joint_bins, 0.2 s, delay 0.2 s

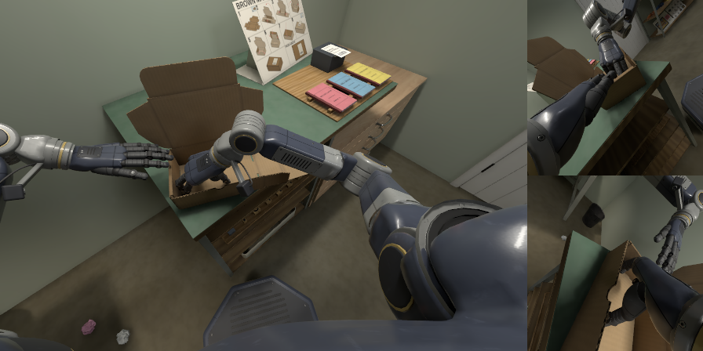R joints 22 60 -71 102 66 -70 -28, 427 63 834, 25 6 -97, -3 100 5, 96, tips 13 -11 121, 24 103 125, 6 107 125, -10 40 66, -22 39 59. L joints 61 65 -65 81 111 -92 -68, 462 227 871, 1 -27 -96, -5 96 -27, 30, tips 57 -104 74, 27 -143 97, 4 -153 101, -18 -144 98, -40 -123 85. Torso joints 447. Base. Head -14 54. Camera 102 -18 1298, 56 -14 -81, -25 -97 0

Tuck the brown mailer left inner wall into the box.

128 128 128 129 126 128 131 228 128 128 128 128 128 128 128 127 128 128 128 128 128 128 128 128 123 124 126 124 131 123 79 128 128 128 128 128 128 128 128 128 128 128 128 128 128 128 128 128 128 128 128 128
